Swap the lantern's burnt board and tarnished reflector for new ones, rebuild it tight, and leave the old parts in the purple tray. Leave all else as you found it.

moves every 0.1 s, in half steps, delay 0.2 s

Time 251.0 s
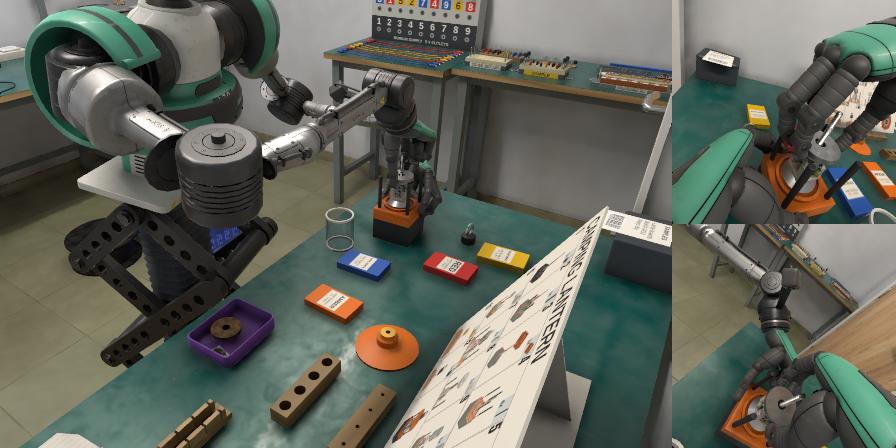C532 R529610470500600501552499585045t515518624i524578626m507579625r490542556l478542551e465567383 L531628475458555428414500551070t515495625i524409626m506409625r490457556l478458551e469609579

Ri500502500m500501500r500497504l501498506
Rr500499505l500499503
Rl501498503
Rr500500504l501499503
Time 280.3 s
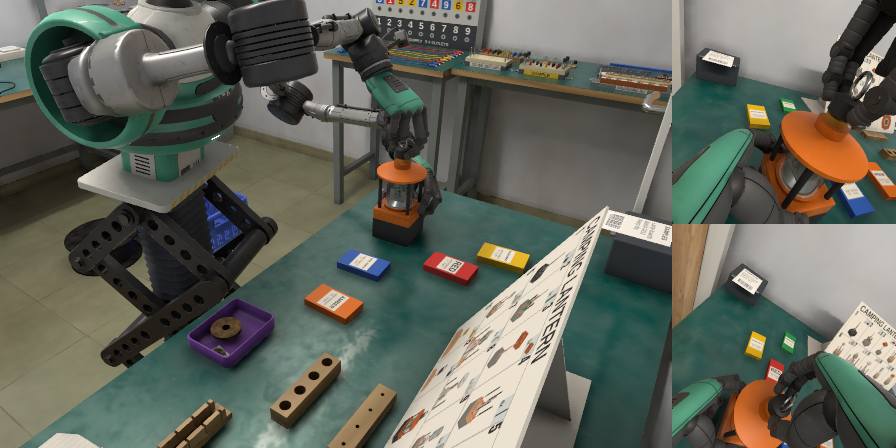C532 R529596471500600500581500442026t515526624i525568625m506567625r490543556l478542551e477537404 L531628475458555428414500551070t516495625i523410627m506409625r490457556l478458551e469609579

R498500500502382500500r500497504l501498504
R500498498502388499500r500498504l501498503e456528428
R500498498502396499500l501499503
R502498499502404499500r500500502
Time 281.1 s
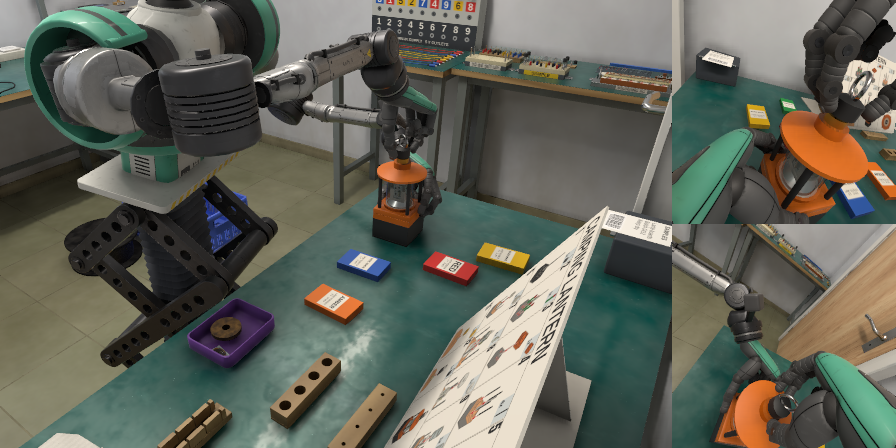C532 R529597471500600499559500580032t515523624i524570625m506570625r490539565l479539559e466550383 L531628475458555428414500551070t516495625i523410627m506409625r490457556l478458551e469609580

R502500500500396500500t500505500i500495500m500495500
R502500500500390500500i500495500
R500500502502414500500i500495500m500495500
R500500502500460500500t500504500i500499500m500500499
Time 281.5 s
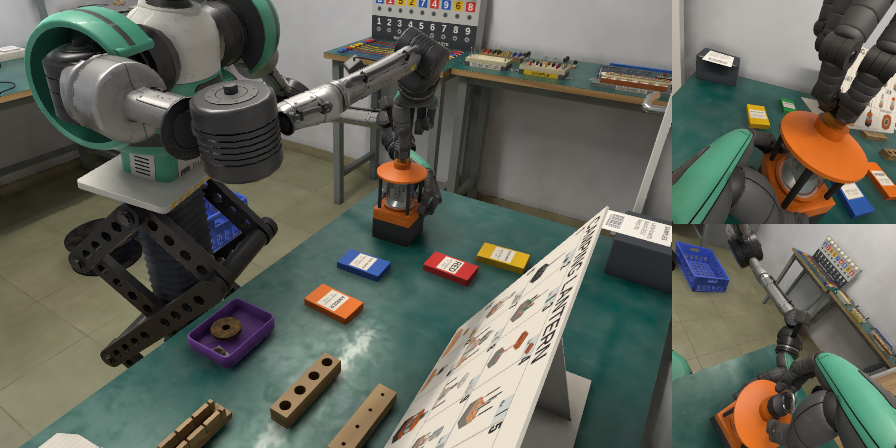C532 R529597470500600499490501600027t515525624i524567626m506568625r490540566l479539559e475558394 L531628475458555428414500550070t515495625i523410627m506409625r490457556l478458551e469609580

R500500500498518500500t500501500i500499500m500499500e490490483
R499500498498568500500t501511497i499494498m500495498r500500498l500501499
R499500498500598500500t501515496i499492498m500492498r500500497l501500497
R498500500500606498500t502512497i499493498m500493498r500500497l501501497
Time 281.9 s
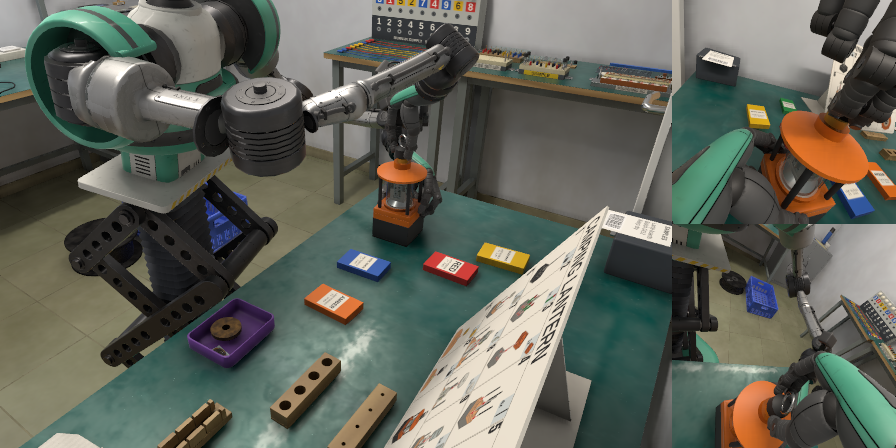C532 R530597471500600499470501595024t515527625i524565626m506566625r490540566l479539559e476558397 L531628475458555428414500551070t515495625i523410627m506409625r490457556l478458551e469609579

R498498500500604498500t502514496i499492498m499492497r500500497e461454449
R498498500502598499500t502517494i499491497m499491496r500500497l501501498
R498498501502594499500t503520494i498490497m500490496r500500497l500500498
R498498501500592500500t503522492i498488496m500489495r500500497l500500498
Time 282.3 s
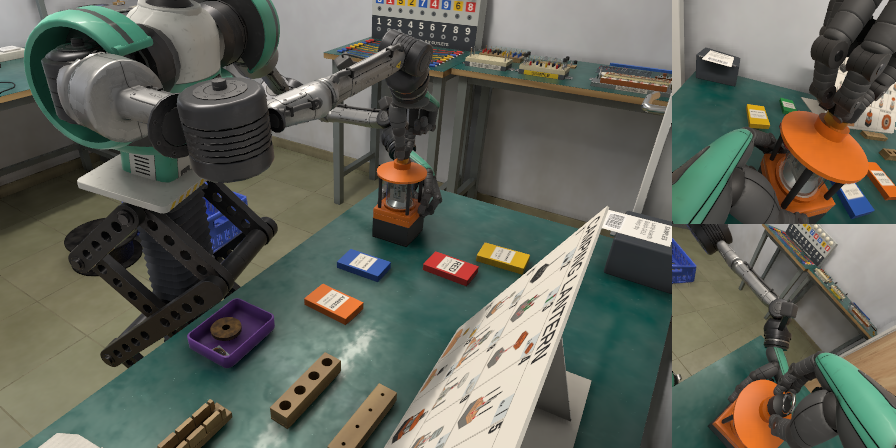C532 R529597470500600499549501587020t515530624i524564625m506565625r490540562l479540556e466550383 L531628475458555428414500551070t515495625i523410627m506409625r490457556l478458551e469609579

R500498502500596500500t504524491i498487496m500487495r500500497l500500498
R500498502500602500500l500501498e527462543
R499498504500608500500r500501498l500501498
R499498504498610500500
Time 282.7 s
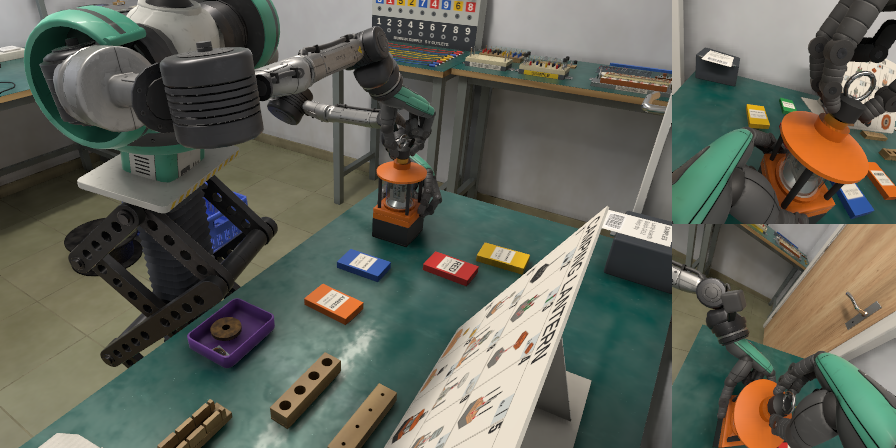C532 R529597470500600500590500544019t515530624i524564625m506564625r490540559l479540553e467544384 L531628475458555428414500551070t515495625i523410627m506409625r490457556l478458551e469609579

R501498502498610500500e548482592
R501498502498608501500t504524491r499501499l500501499
R501498502498608501500e538496598
R501498502498610501500e530500596
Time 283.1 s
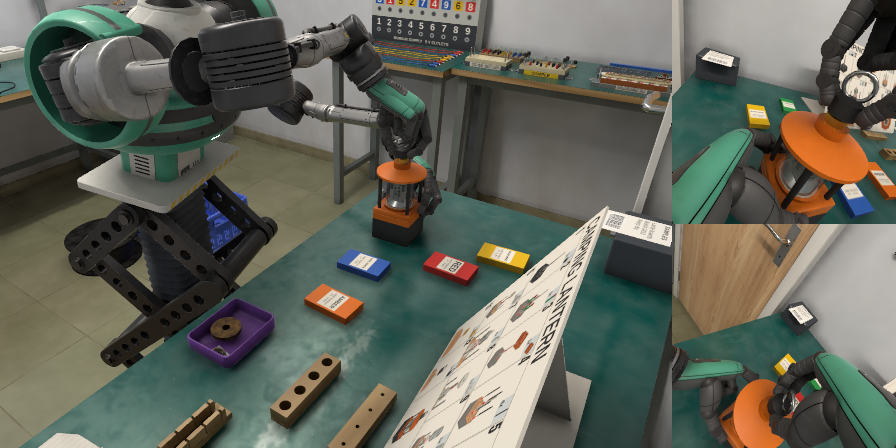C532 R529597471500600501595500467019t515530624i525563625m506564625r490541557l478541552e475539399 L531628475458555428414500551070t515495625i523410627m506409625r490457556l478458551e469609579

R500498502498588500500t502513496i498494498m500494498
R500498502498546500500t500501500i500501500m500499500l500499500
Rt500499500m500501500r501500500
Rt500499500i500501500m500501500
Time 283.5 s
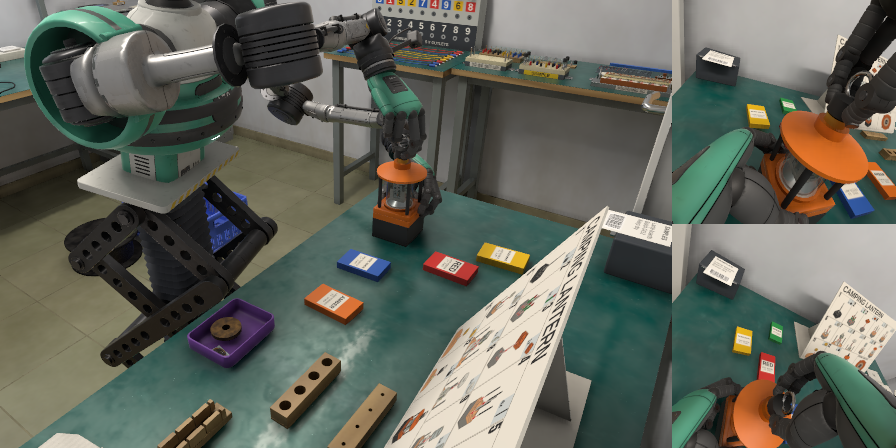C532 R529597471501600500545499411020t514529624i524563625m506564625r490542556l478542551e482539418 L531628475458555428414500551070t515495625i523410627m506409625r490457556l478458551e469609579

R500498500t501499500i500502500m500502500
Rt501498500i500503500m500502500
Rt501496500i500505500m500505500r499500503l501500501
Rm500503500r499499504l501499505
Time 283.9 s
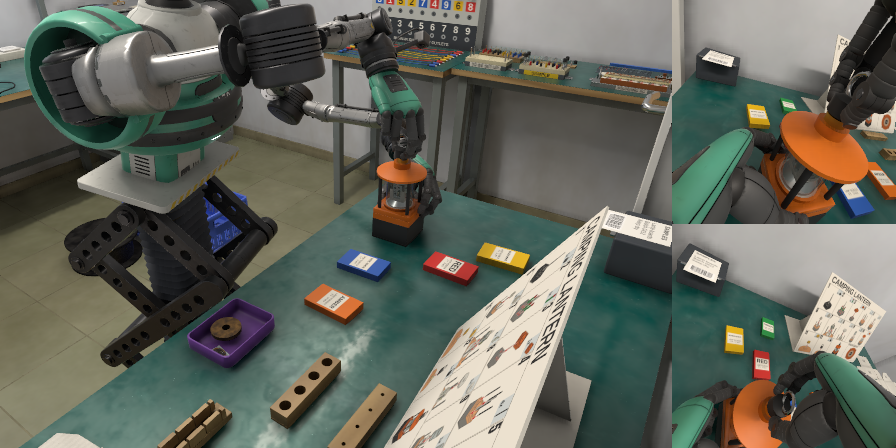C532 R529597471501600500543499410025t514527624i525566625m506567625r491542556l478541551e482539418 L531628475458555428414500551070t515495625i523410627m506409625r490457556l478458551e469609580

Ri499502500
R500500500500476502500r500499505l500499502e491472487
R500500498500436502500r500499505l501498503e479456458
R499498498502406500500
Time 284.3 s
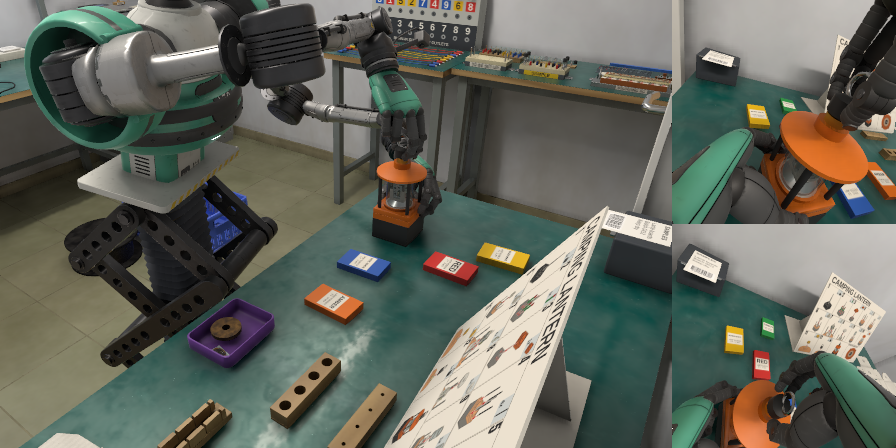C532 R529597471500600500549499413032t515523624i524570625m506570625r490540561l478540555e481537417 L531628475458555428414500551070t515495625i523410627m506409625r490457556l478458551e469609580

R497498497502394500500r500500502
R499498498500392500500l500500501
R498500500500394500500r500500501
R500500500502394499500l500501501
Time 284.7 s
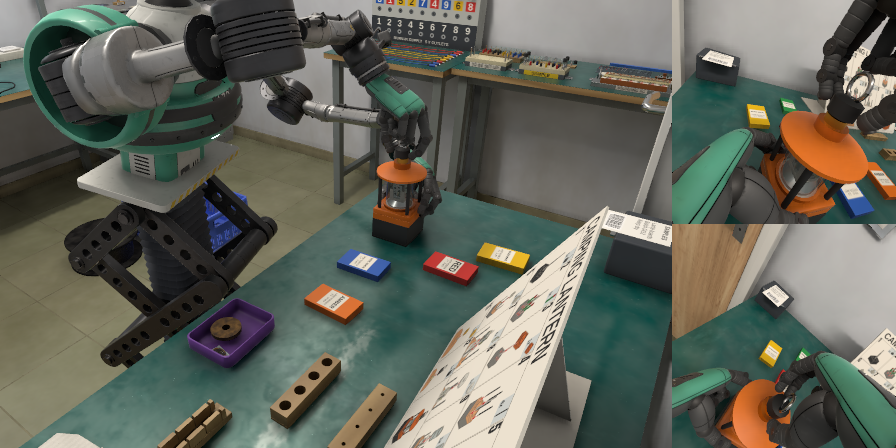C532 R529596471500600499591500458032t515523624i524570625m506570625r490540565l479538558e477534405 L531628475458555428414500551070t515495625i523410627m506409625r490457556l478458551e469609579

R500500500502394499500e460528429
R500498498502396500500l500501501
R500498498502402500500
R502498499504406499500
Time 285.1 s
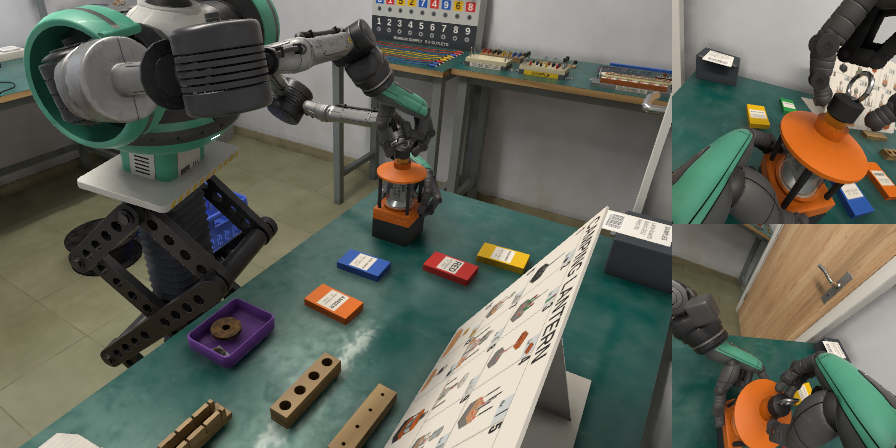C532 R529597471500600498590501543032t515523624i524570625m506570625r490540566l479539559e467540386 L531628475458555428414500551070t515495625i523410627m506409625r490457556l478458551e469609579

R502500499502410500500
R502500499502408500500
R502502500502402500500
R502502499502398500500t500504500i500495500m500495500e536540546
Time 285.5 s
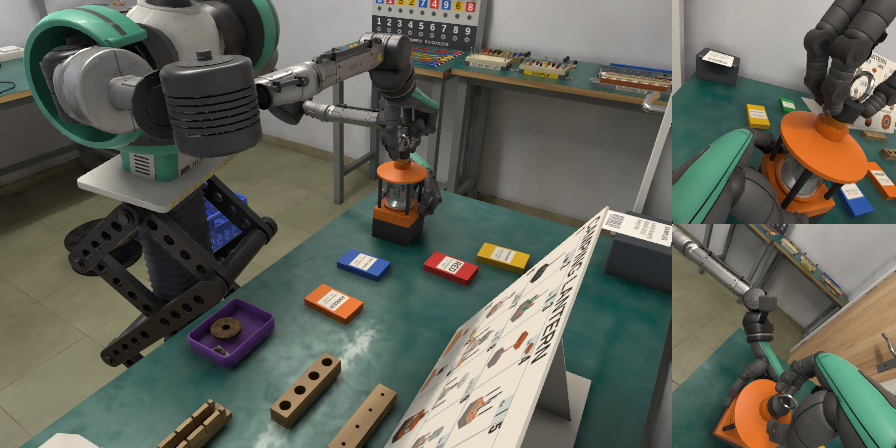C532 R529597470500600499543501590032t515523624i524570625m506570625r490540566l479539559e467549384 L531628475458555428414500551070t515495625i523410627m506409625r490457556l478458551e469609579

R502500500500396500500 Lt501475498
R501498502500418498500t500504500i500495500m500495500
R500500502500458500500t500504500i500501500m500501500
R500500498500512500500i500501500m500502500
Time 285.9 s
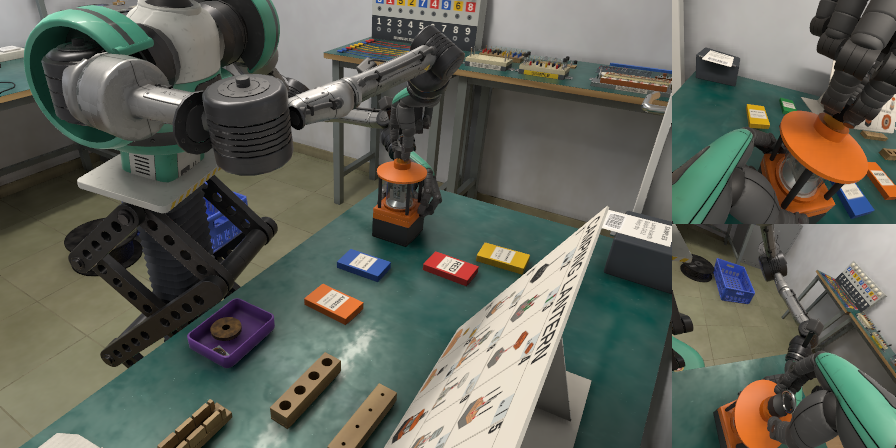C532 R529597471500600500476500597024t515527624i524566626m506566625r490540566l479539559e475556395 L531628475458555428414500551070t516495625i523410627m506409625r490457556l478458551e469609579

R500500498500566500500t500504499i499496499m500497499e468484447
R499500498500596500500t501514496i499490498m500490497r500501498l500500498
R496498499500602500500t503524492i498486496m499486495r500500497
R498498501500598498500t504525491i498486496m499487495r500500497l501500497
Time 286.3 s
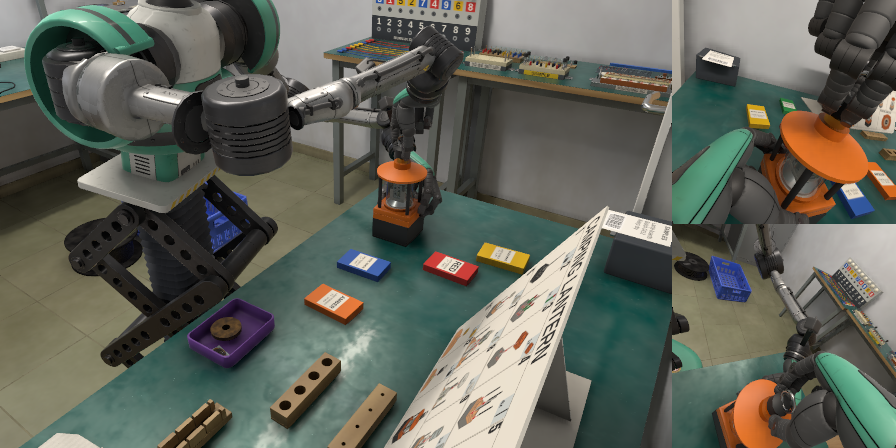C532 R530597470500600499510501599021t514529624i524565625m506565625r490540566l479539559e471553388 L531628475458555428414500551070t516495625i523410627m506409625r490457556l478458551e469609579

R498498501500594498500t505526490i498485495m499487495r500500497e476440480
R498498501500592500500r500500497l501501498
R498496501500590500500r500500497l501501498e501472506
R497496503500592500500r500500497l500500498
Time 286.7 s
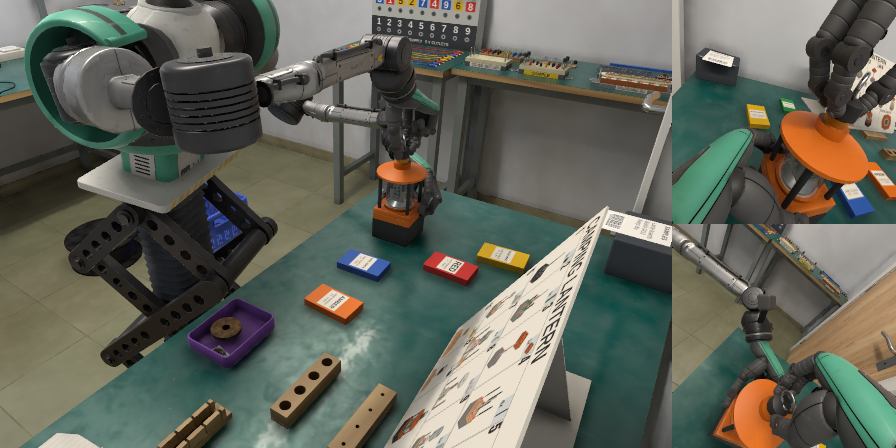C532 R529597470500600499566501575018t514530624i524564625m506563625r490540562l479539556e466546383 L531628475458555428414500551070t516495625i523410627m506410625r490457556l478458551e469609579

R500498502500600498500l500500498
R499498504499606498500r500501497l500500498
R501496504498610500500e545474579
R501496502498612500500l500501498
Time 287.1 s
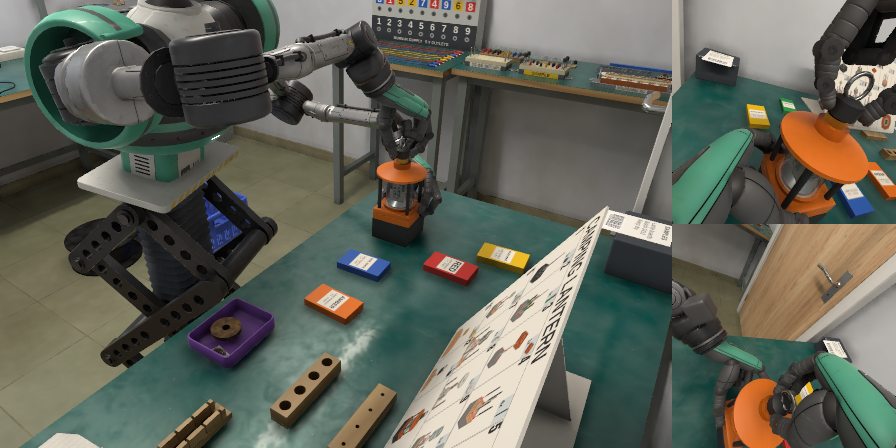C532 R529597470500600500600500506018t514530624i524564625m506563625r490540558l479540553e470539390 L531628475458555428414500551070t515495625i523410627m506410625r490457556l478458551e469609579

R501498502498610500500e541480596
R501498502498610500500t504524491m500489496r499501499e535486601
R502496500498612501500
R502496500498598500500t503516495i498491497m500493497r500501500
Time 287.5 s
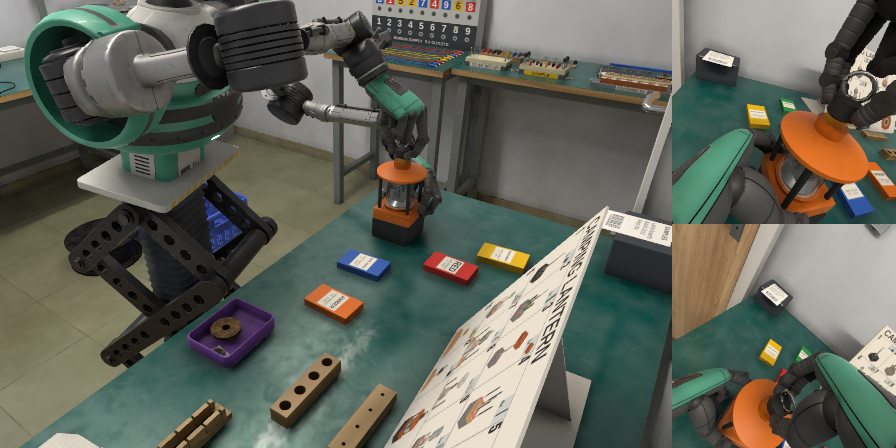C532 R529597471500600501573500432018t514530624i524564625m506563625r490541557l478541551e479536409 L531628475458555428414500551070t516495625i523410627m506410625r490457556l478458551e469609579

R501498502498558500500t501504499i500498499m500498499r501500500
R500498500498522500500t500499500i500501500m500501500
Ri500502500m500501500r500499500
Rt501499500i500502500m500502500
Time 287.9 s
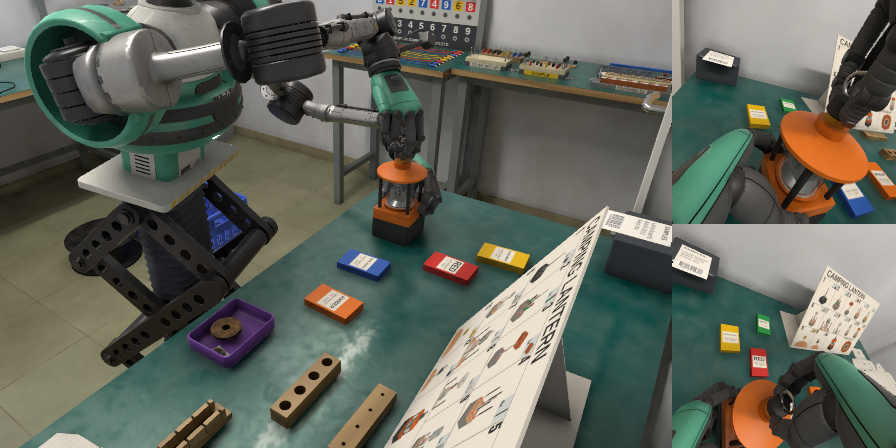C532 R529597471500600500535500406021t513528624i524565625m506564625r491542557l478541551e482539420 L531628475458555428414500551070t516495625i523410627m506410625r490457556l478458551e469609579

Rt501499500i500503500m500502500
Rt501496500i500504500m500505500r500499502l500499501
Rt501496500r500500504l500499503
Rt501497500r500500503l500499503
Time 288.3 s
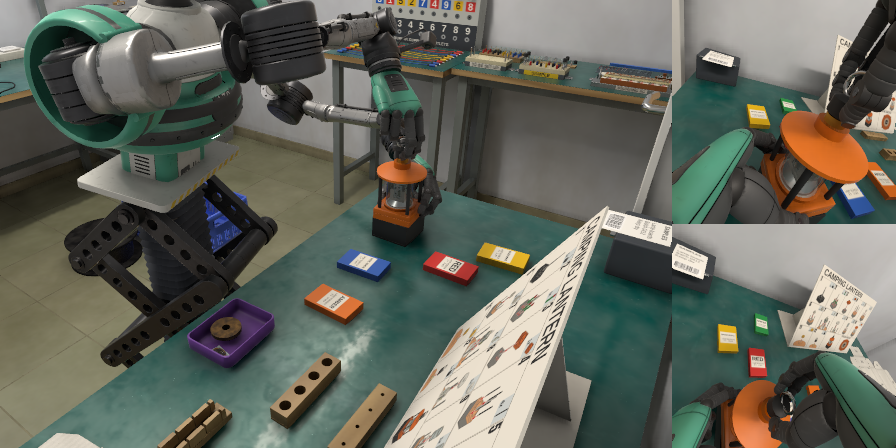C532 R529597471500600499535499406027t514525624i524568625m506567625r490540557l478541551e482539420 L531628475458555428414500550070t516495625i523410627m506410625r490457556l478458551e469609579

R500498500500488500500t501499500r500500506l501499506
R500498500502448500500e487474462
R499500498502412500500r500500504e475462432
R497500497500396500500l500500502
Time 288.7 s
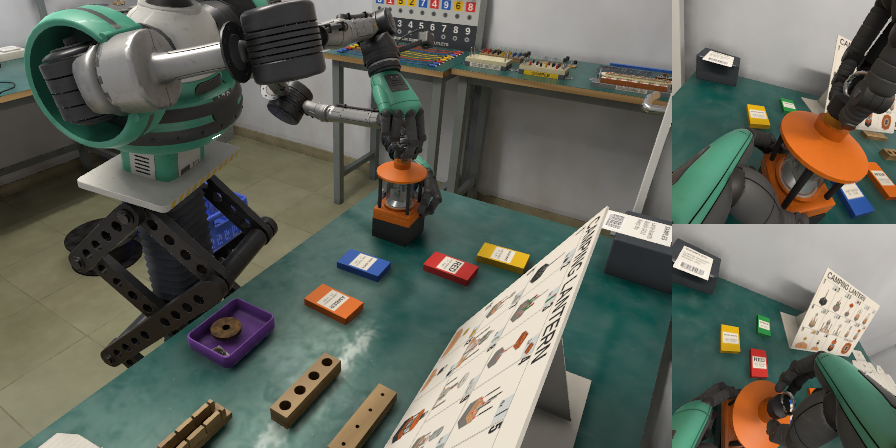C532 R530597471500600500542500409032t515523624i524570625m506570625r491540563l479539557e482539420 L531628475458555428414500551070t516495625i523410627m506410625r490457556l478458551e469609579

R496500499500394500500r499500501
R500498500502394499500
R500498500502392499500r500500501
R499498498500392500500e458524420
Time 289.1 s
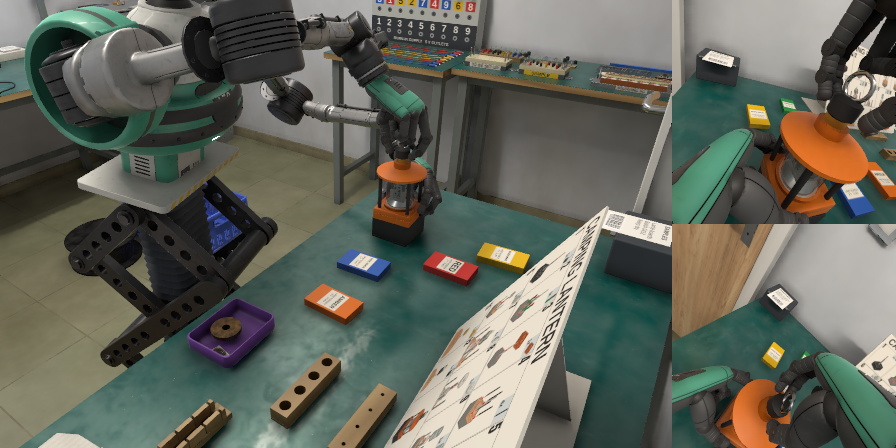C532 R529597471500600499593500463032t515523624i524570625m506570625r490540565l479539559e476534404 L531628475458555428414500551070t516495625i523410627m506410625r490457556l478458551e469609580

R499500498500396500500
R500498498502402500500
R502500499504406501500e479530466
R504500499504410499500
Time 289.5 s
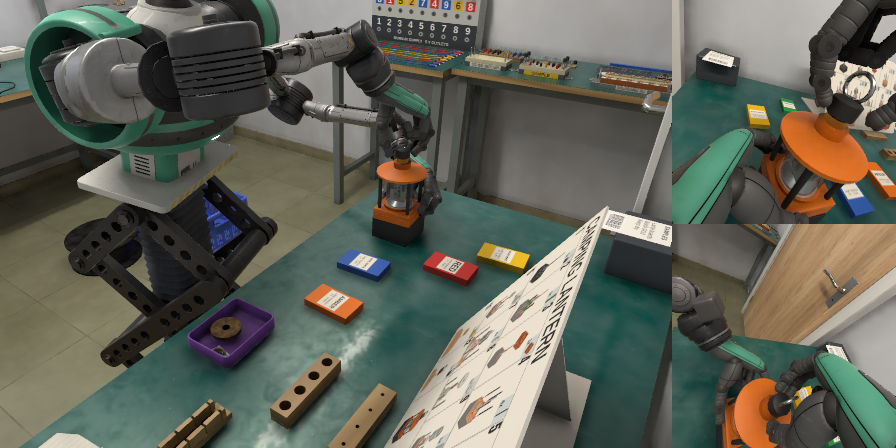C532 R529597471500600498588501547032t515523624i524570625m506570625r490540566l479539559e467540385 L531628475458555428414500550070t515495625i523410627m506410625r490457556l478458551e469609580

R504498499502412499500
R502500499502412500500
R502500499500406500500t500503500i500498500m500497500
R502502500500400500500t500505500i500496500m500495500
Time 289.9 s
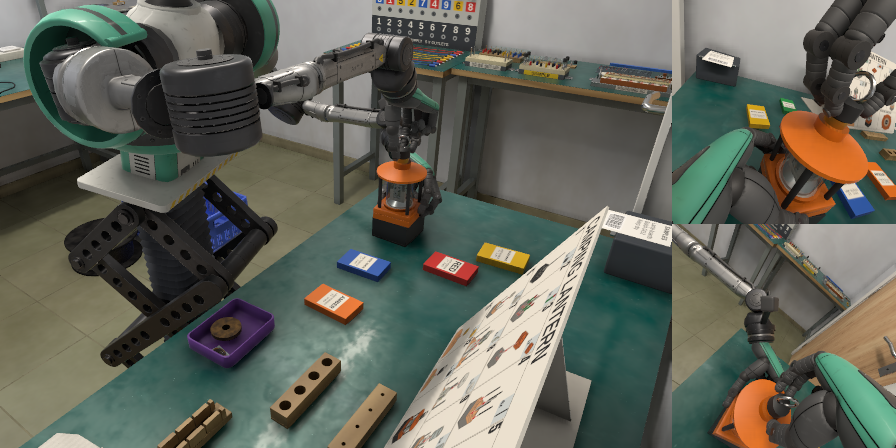C532 R529597470500600499549501587032t515523624i524570625m506570625r490540566l479539559e466546383 L531628475458555428414500550070t515495625i523410627m506410625r490457556l478458551e469609579

R500500500500402500500i500496500m500495500e543528562
R500500500502438500500t500504500i500495500m500495500
R500498500500484500500t500504500i500496500m501500500 Lt499475498i500512500
R499500498498540500500t500504499i499498500m500498499
